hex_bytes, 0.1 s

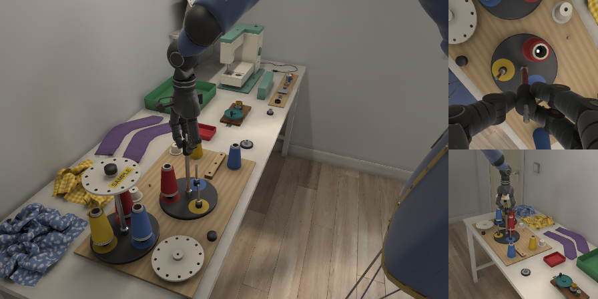R -90 521 749, 0 100 0, -51 0 86, 13, tips 0 -18 177, 15 17 178, -15 16 178. Base. Camera 1503, 2 58 81, 100 -4 0

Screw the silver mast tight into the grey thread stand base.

800800800800800800FFF8008247EE8007E87FE8007EA7FA800800800
